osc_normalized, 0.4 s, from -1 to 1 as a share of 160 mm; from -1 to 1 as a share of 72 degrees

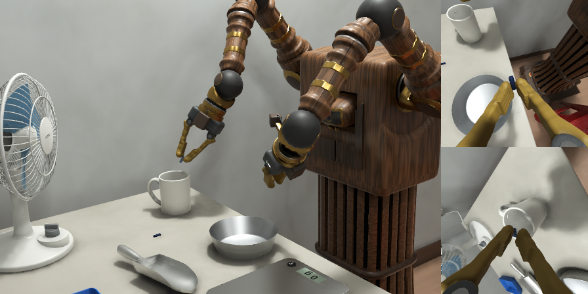R 538 -130 146, 50 -26 -83, -46 73 -51, 6. L 479 156 147, -22 -68 -70, -97 10 22, 6. Camera 1210 1068 567, -52 -80 -28, -83 56 -4

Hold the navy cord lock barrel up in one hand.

[0.073, -0.007, -0.013, 0.170, 0.098, -0.286, 1.00, 0.000, 0.000, 0.000, 0.000, 0.000, 0.000, 1.00]
